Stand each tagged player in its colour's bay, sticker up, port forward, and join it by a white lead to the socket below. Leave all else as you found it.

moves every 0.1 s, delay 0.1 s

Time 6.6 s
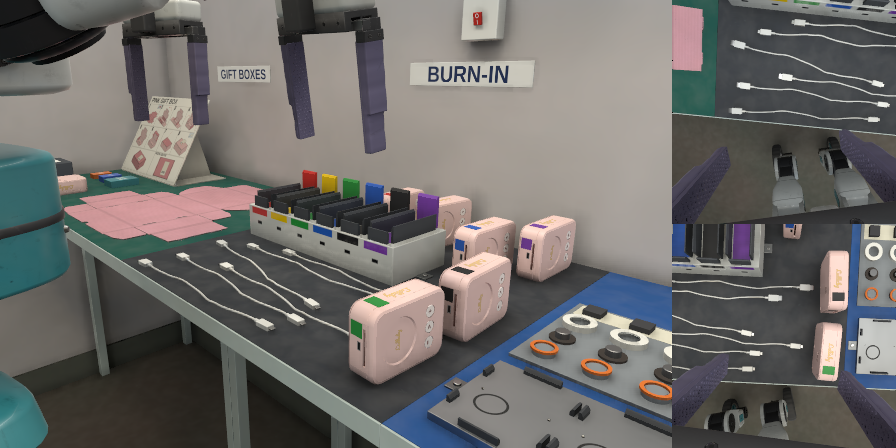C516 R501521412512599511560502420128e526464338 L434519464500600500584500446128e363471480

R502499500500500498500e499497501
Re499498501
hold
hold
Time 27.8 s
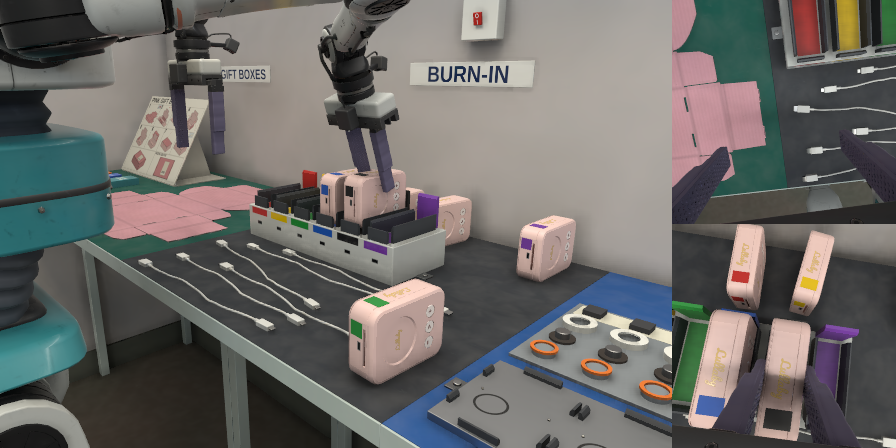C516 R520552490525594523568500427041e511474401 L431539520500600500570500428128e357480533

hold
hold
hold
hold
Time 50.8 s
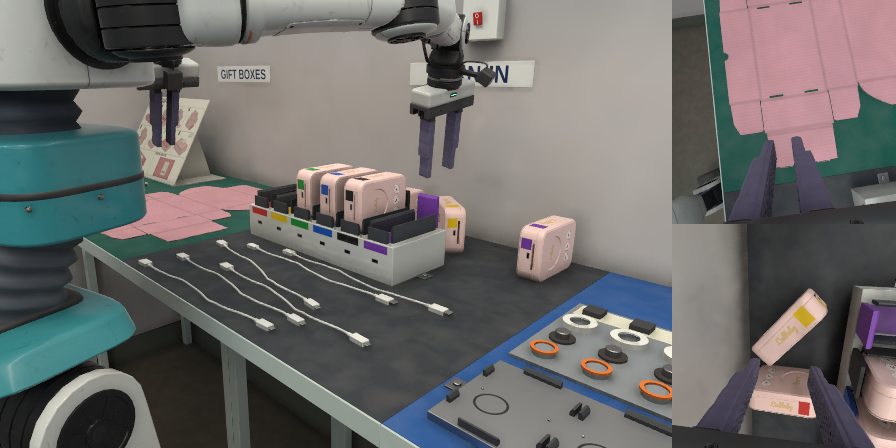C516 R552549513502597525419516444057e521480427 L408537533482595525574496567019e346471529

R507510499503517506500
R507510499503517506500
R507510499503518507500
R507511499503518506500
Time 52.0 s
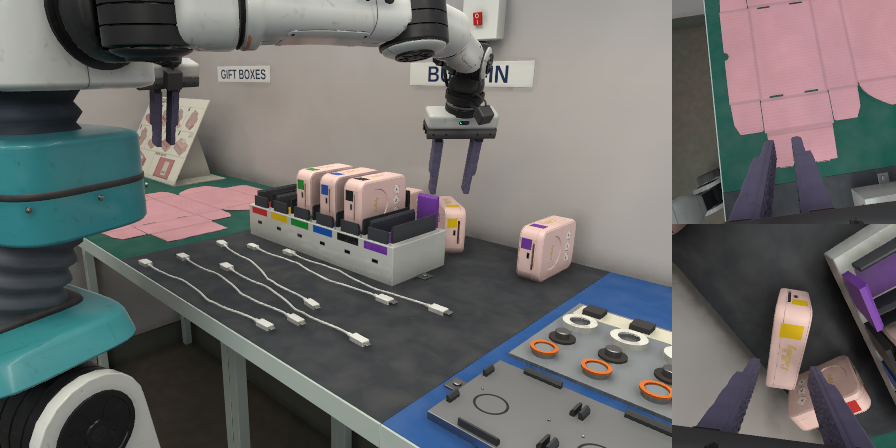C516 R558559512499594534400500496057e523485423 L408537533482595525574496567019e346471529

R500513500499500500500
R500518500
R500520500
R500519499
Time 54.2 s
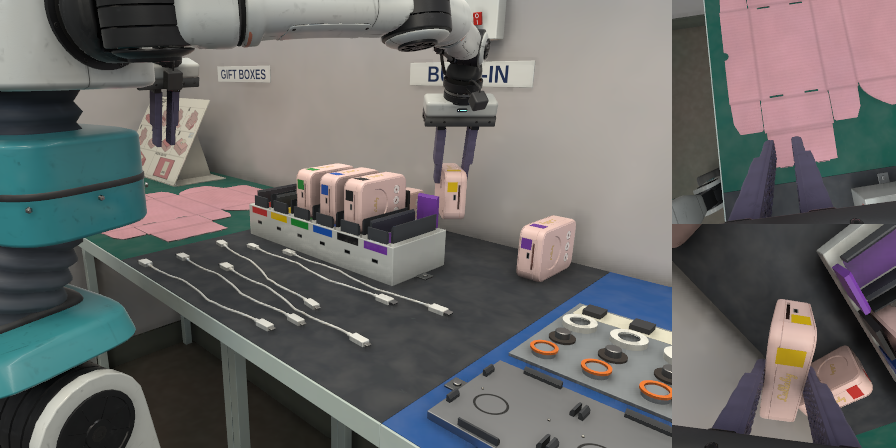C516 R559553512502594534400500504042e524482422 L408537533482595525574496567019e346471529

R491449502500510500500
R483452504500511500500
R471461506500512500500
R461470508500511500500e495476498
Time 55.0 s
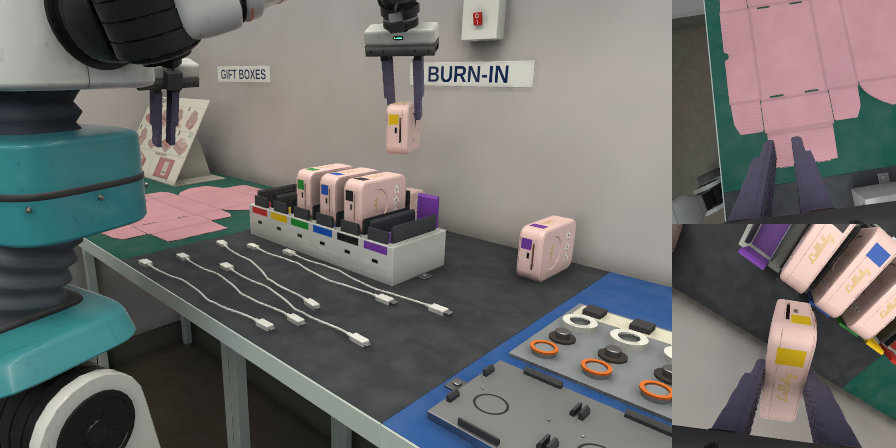C516 R533522517513594532407500537042e521462421 L408537533482595525574496567019e346471529

R449495510500509500500
R449496511500509501500
R449497511500509501500
R449500510500509500500
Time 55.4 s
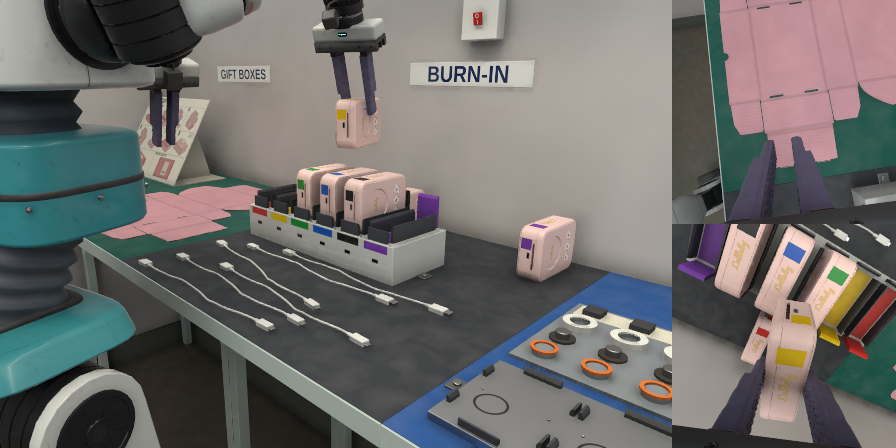C516 R513520522517594530412500548042e515456427 L408537533482595525574496567019e346471529

R451509510500510500500e476491524
R456519509500512501500
R466532506500512501500
R476542504500512500500
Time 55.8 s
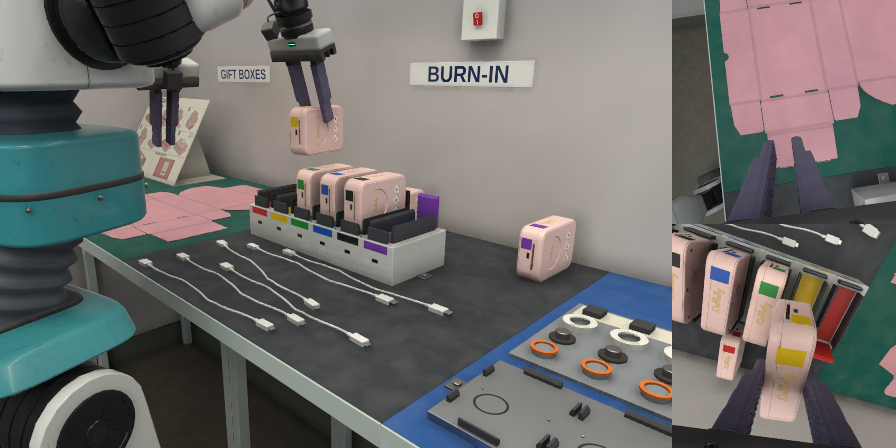C516 R490526526521594526422500563042e505453438 L408537533482595525574496567019e346471529

R488543502500510500500
R495535501501507500500
R500520499
R500506499
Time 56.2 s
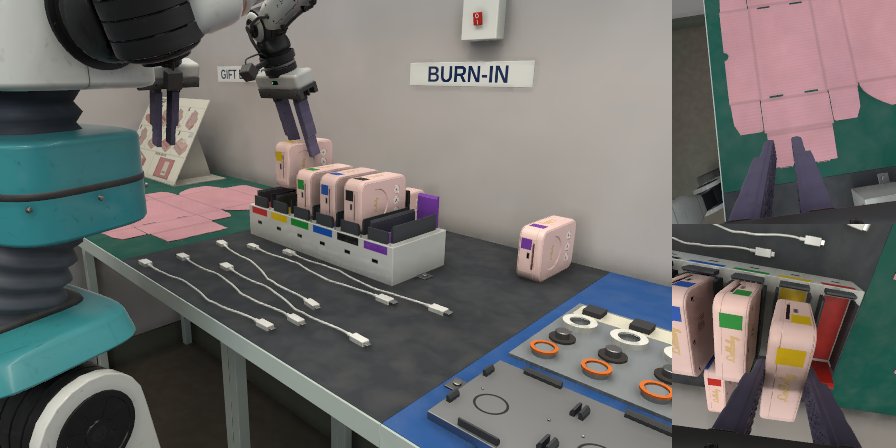C516 R485541527525594523431500572042e500459446 L408537533482595525574496567019e346471529

hold
hold
R500507500499501501500
R500515500
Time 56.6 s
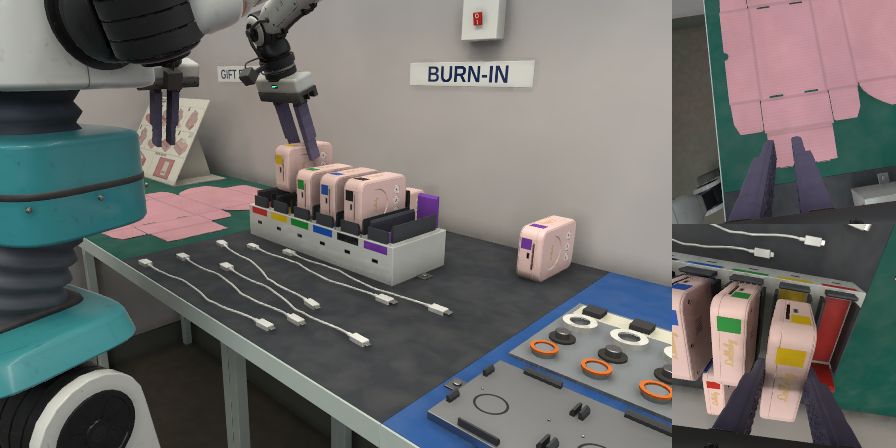C516 R485543527525594524431500573042e500460446 L408537533482595525574496567019e346471529

R500519500500501500500
R500518500
R500515499
R500511500500500500515
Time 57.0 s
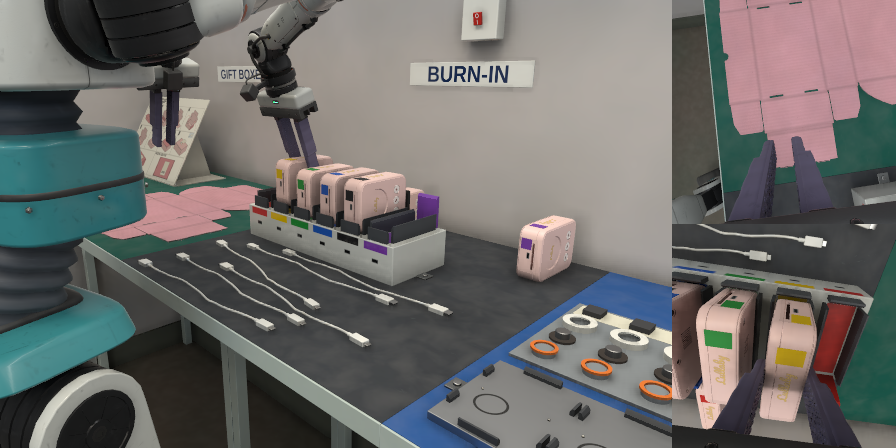C516 R485551527525594523432500574042e500464448 L408537533482595525574496567019e346471529

R500505500
R500501500
hold
hold
hold
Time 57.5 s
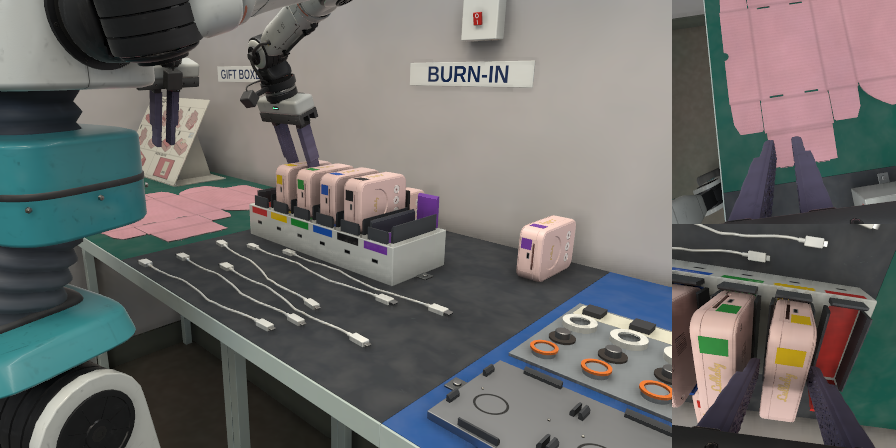C516 R485553527525594523432500574057e500466448 L408537533482595525574496567019e346471529

R500483500
R500467500499499500500
R502462499497493498500
R505468497495487495500
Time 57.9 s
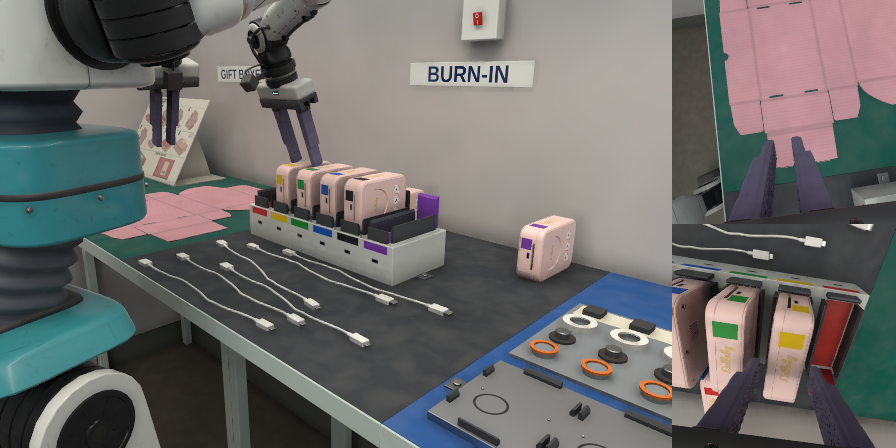C516 R486546527525594523432500573057e500462447 L408537533482595525574496567019e346471529

R514480493494484494500
R523491489494483494500e510492488
R528498486493483494500e513495486
R529499485493484494500e514498485
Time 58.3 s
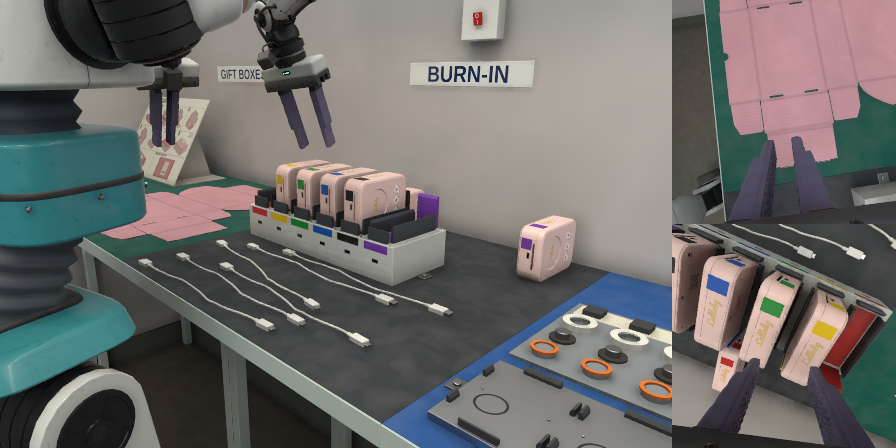C516 R493537523528594520416513553057e502457443 L408537533482595525574496567019e346471529

R530500485494484494500e514499485
R530500486494483494500
R529499485493483495500
R529499485493484494500
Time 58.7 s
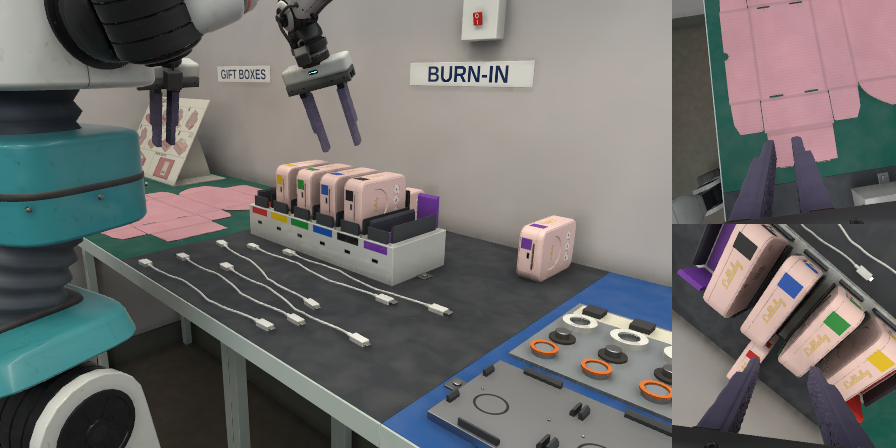C516 R506537517531593519407525528057e509457436 L408537533482595525574496567019e346471529

R530499486494484494500
R530499486494483494500
R530499486493483494500
R529499486493483494500
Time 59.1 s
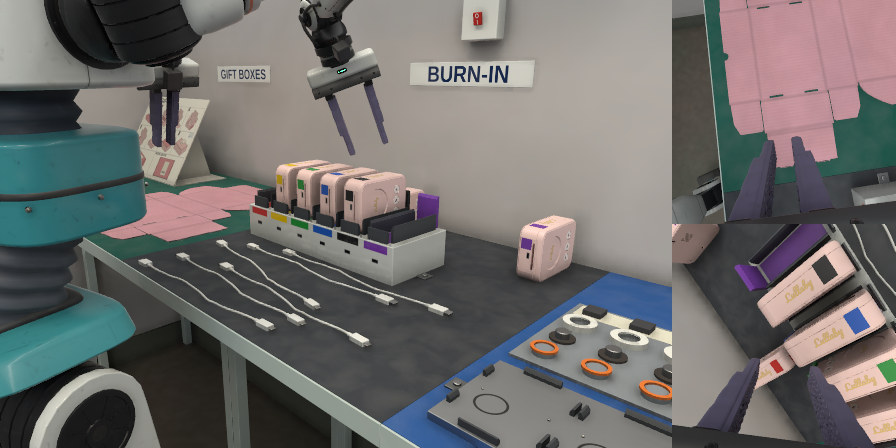C516 R519536510535592518406535501057e514457429 L408537533482595525574496567019e346471529

R529499486494484494500
R529499486494484494500e509499482
R529500486493483494500e508499483
R530499486493483494500e508500482
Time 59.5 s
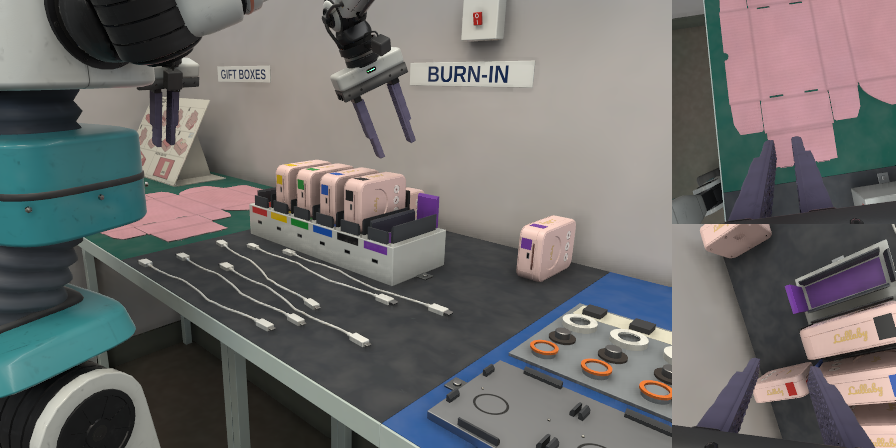C516 R532536504538591518413542474057e519457421 L408537533482595525574496567019e346471529

R530499486494483494500
R529499486494483494500
R529499486493484494500
R529499487493484494500
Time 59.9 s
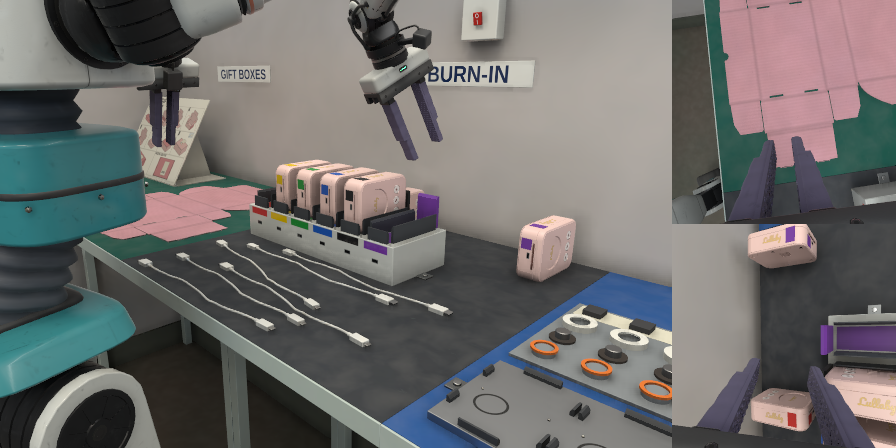C516 R545535498541589520427545449057e523458413 L408537533482595525574496567019e346471529

R529499487494483494500e509511480
R529499486494483494500e509512479
R530499486494484494500
R529498487494483494500
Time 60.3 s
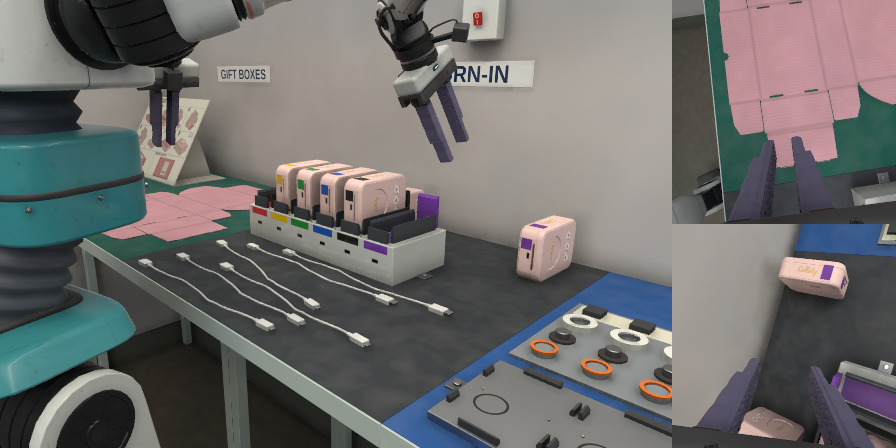C516 R557535492544587522447545428057e526462404 L408537533482595525574496567019e346471529

R529499486493483494500
R529499486493484494500
R529499487494483494500e505512483
R529499487494483494500
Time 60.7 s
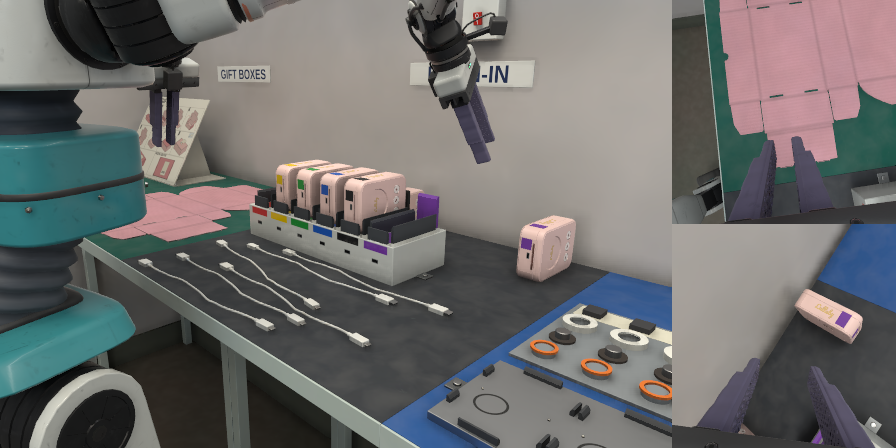C516 R570534486545586525471541413057e528464397 L408537533482595525574496567019e346471529

R529500486494483494500
R529499487494483494500
R527500487493484494500
R526502488493484494500
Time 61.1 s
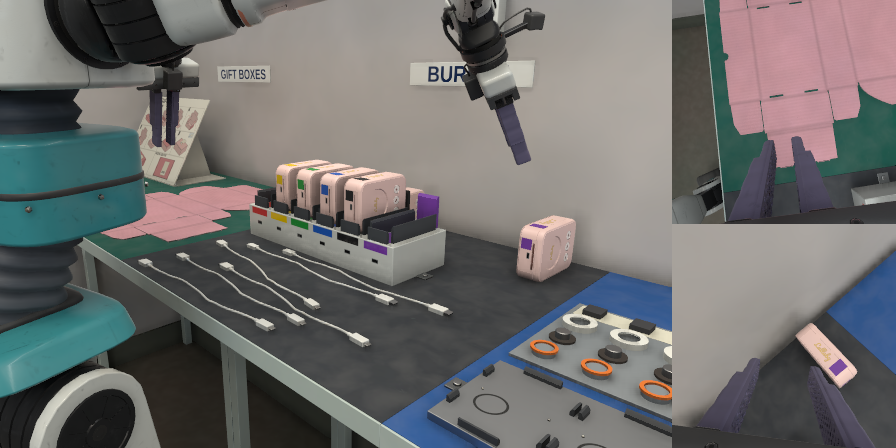C516 R583534479546584529497533406057e529469390 L408537533482595525574496567019e346471529

R523505490494483494500
R520509491494483494500
R516513492494483493500
R513517494494483493500
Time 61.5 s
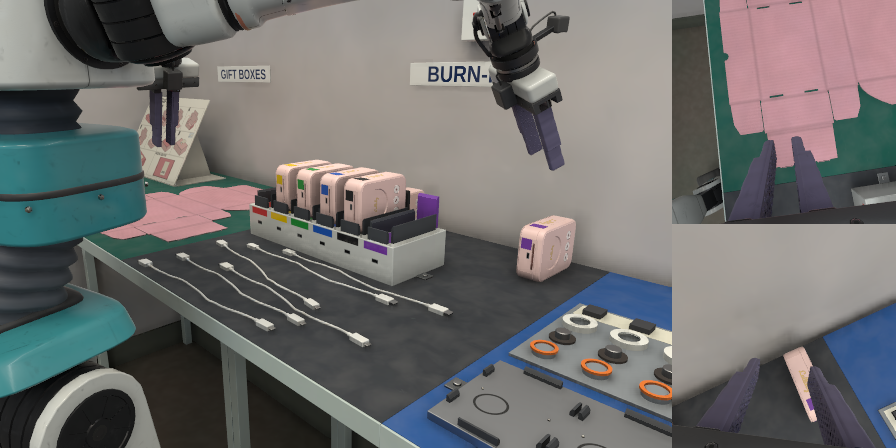C516 R592537475545583532524523406057e530471386 L408537533482595525574496567019e346471529

R509521496494483494500
R505525498493483494500
R503528499493484494500
R501530500494484494500
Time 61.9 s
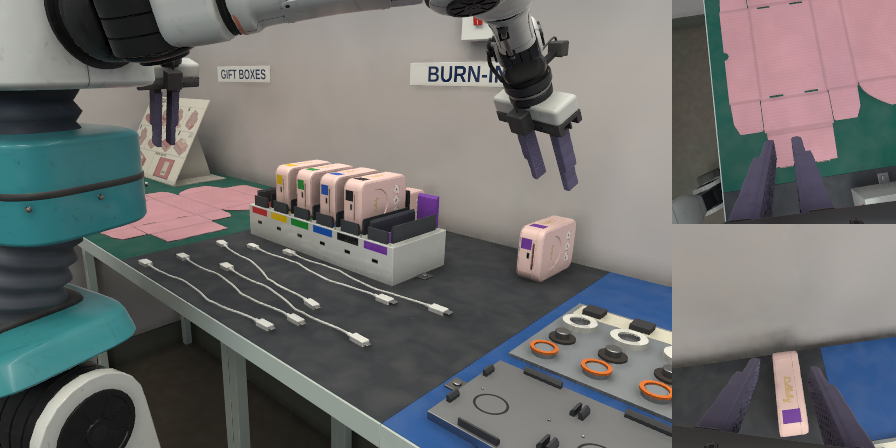C516 R596547473544582535549510414057e530475385 L408537533482595525574496567019e346471529

R500528500495485495500e501506504
R500523500496488496500
R499513501497493497500
hold
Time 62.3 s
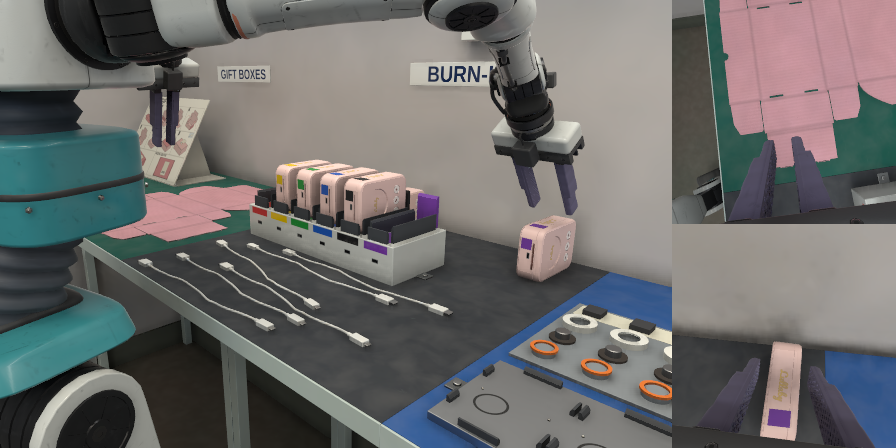C516 R596557474543582538565501424057e531478387 L408537533482595525574496567019e346471529

hold
hold
R500507498
R499515496501501501500e501511497
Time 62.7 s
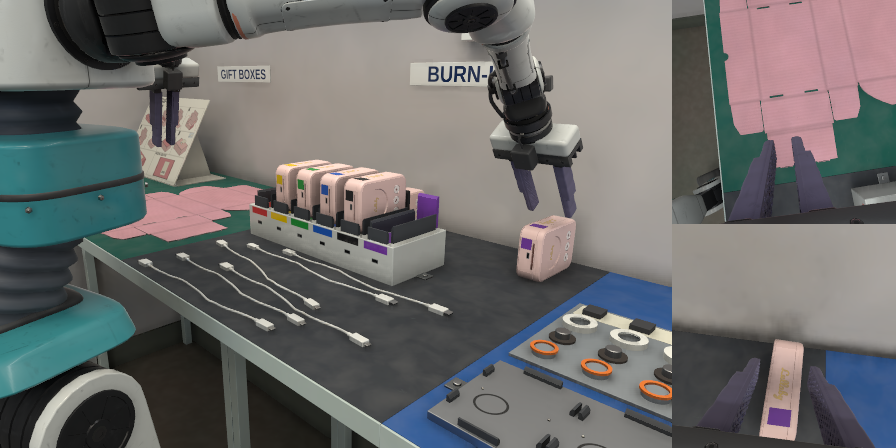C516 R596559474543582538567500425057e531479387 L408537533482595525574496567019e346471529

R499519495
R500520497
R500519499
R500518500
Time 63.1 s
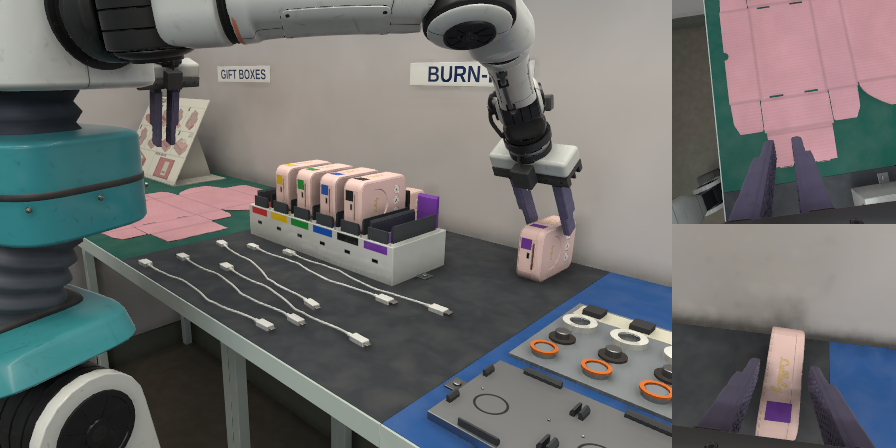C516 R595567472543582538566501425057e531483387 L408537533482595525574496567019e346471529

R500511500
hold
hold
R500500500500500500477
hold
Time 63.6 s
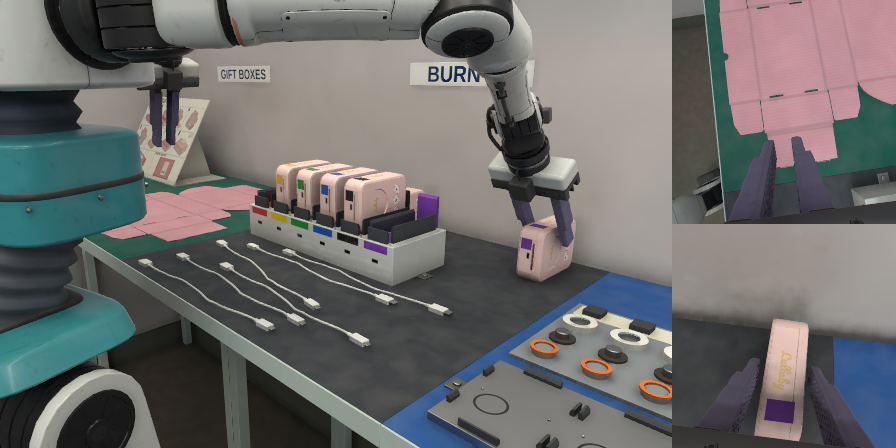C516 R595571472543582538566501425057e531484388 L408537533482595525574496567019e346471529

hold
hold
hold
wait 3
R492487501
